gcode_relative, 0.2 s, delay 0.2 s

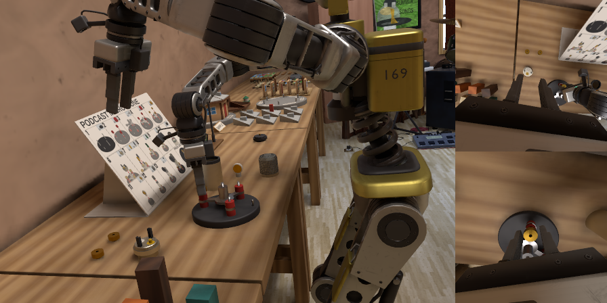R 392 111 890, -1 0 -100, 35 -94 -1, 35. L 446 320 1147, 34 -5 -94, -12 -99 0, 32. Base. Camera 29 1023 1256, 28 -92 -28, -96 -26 -13

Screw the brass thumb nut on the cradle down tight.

T1 G91 G1 X-0.3 Y0.1 Z1.0 A0.2 B-0.3 C22.0 S34.9
